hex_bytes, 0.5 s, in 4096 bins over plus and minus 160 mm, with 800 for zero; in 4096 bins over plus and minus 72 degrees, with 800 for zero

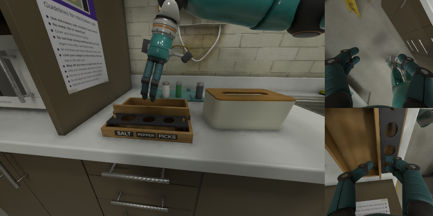R -33 95 319, -24 97 -5, -11 -8 -99, 26, tips 0 -22 146, 12 21 147, -12 22 147. L -422 -40 -144, -20 96 18, 72 2 70, 90, tips 0 54 145, 12 -53 146, -12 -53 147. Base. Head -34 24. Camera 1073, 0 41 91, 100 0 0

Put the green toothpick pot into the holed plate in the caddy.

92643364789877D96E95E8007CF80180082B801800822801800800800800800800493800800800800800800800800800800800800800800
